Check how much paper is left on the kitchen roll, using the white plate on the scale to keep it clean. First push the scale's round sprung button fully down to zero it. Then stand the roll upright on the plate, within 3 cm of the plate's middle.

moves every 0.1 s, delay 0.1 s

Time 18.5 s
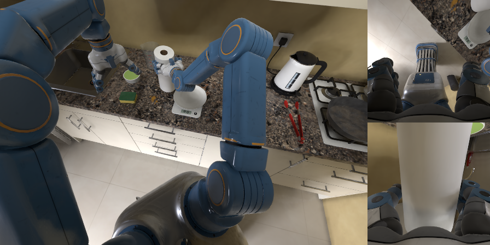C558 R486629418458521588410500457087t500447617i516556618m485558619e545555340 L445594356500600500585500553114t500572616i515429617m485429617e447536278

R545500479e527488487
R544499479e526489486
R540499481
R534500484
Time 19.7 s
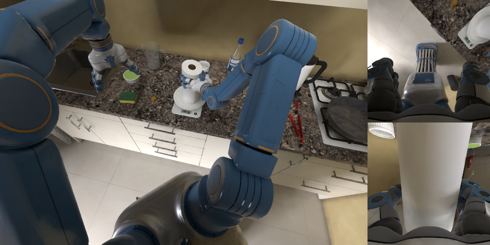C558 R515638405458520588410500457087t500447617i515556618m485558619e559555336 L446594356500600500585500553114t500572616i515429617m485429617e447536278

hold
hold
R500502499t500511500i500487501m501495501
Rt500504500i500496500m500498500
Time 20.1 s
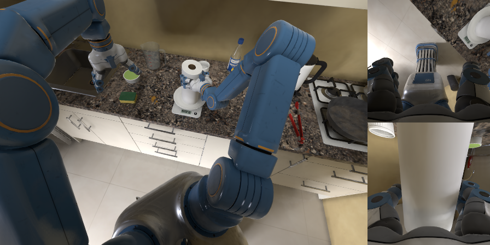C558 R515638405458520589410500457088t500446617i514556618m484557619e559556336 L446594356500600500585500553114t500572616i515429617m485429617e447536278

Rt500499500i500501500m500501500
Rt500499500i500501500m500501500
Rt500499500i500501500m500502500
Rt500499500i500501500m500502500
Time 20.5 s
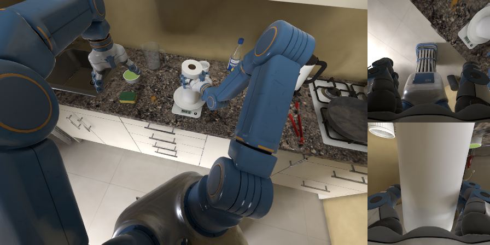C558 R515638405458520589410500457093t500444616i514558618m484559618e559556336 L446594356500600500585500553114t500572616i515429617m485429617e447536278

Rt500493500i501505500m501505500
Rt500486500i501512500m501510500
Rt500485498m501509499
Rt500491499
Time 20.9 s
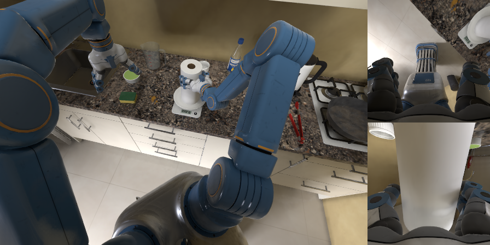C558 R515639404458521588410500457105t500437617i514564618m484565619e559556336 L446594356500600500585500553114t500572616i515429617m485429617e447536278

Ri501501500
Rm500501499
R501499499m500503498
R504498493m501504497
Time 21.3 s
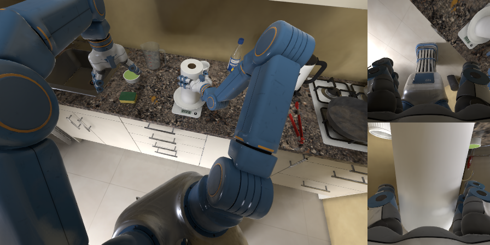C558 R515638404458521588410500457115t500428615i515570618m484569619e559556336 L446594356500600500585500553114t500572616i515429617m485429617e447536278

R506496487m501504497
R508494484m500503498
R509492482
R511487476
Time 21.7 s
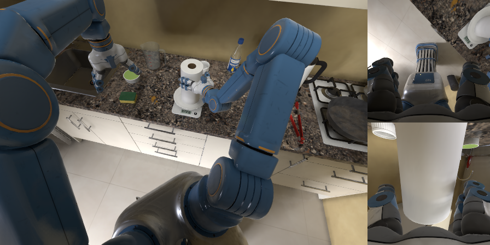C558 R518636399458521588410500457115t500428616i515570618m485569619e561552333 L445594356500600500585500553114t500572616i515429617m485429617e447536278

R513482471
R515479468m500503498
R516478468m500503498
R513481473m500503498
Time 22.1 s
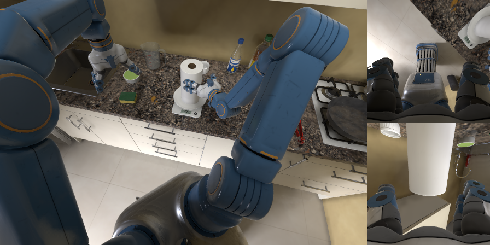C558 R523630388458521588410500457115t500428616i515570618m485569619e564544326 L445594356500600500585500553114t500572616i515429617m485429617e447536278

R510486479m500503498
R505492489
hold
hold
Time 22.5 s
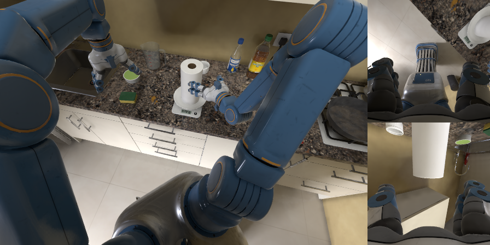C558 R527623378458521588410500457115t500428616i515570618m485568619e565537318 L445594356500600500585500553114t500572616i515429617m485429617e447536279

hold
hold
hold
R499500500
hold
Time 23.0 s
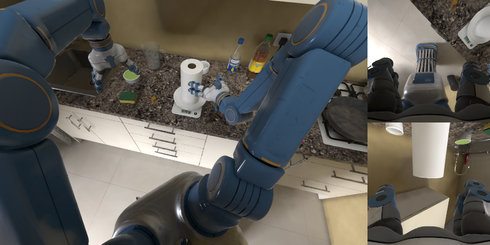C558 R527623379458521588410500457115t500428616i515570618m485568619e565537318 L445594356500600500585500553114t500572616i515429617m485429617e447536278

hold
hold
hold
hold
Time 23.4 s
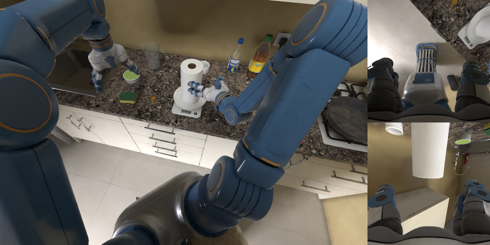C558 R527623379458521588410500457115t500428616i515570618m485568619e565537318 L445594356500600500585500553114t500572616i515429617m485429617e447536278

hold
hold
Rm500503498
hold
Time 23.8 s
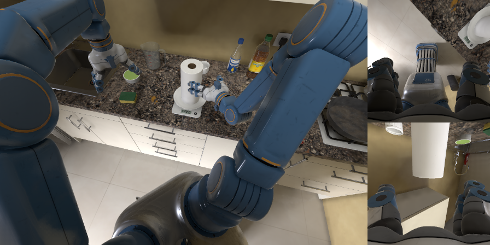C558 R527623379458521588410500457115t500428616i515570618m485569619e565537318 L445594356500600500585500553114t500572616i515429617m485429617e447536278

hold
hold
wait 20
Rm500502499
done
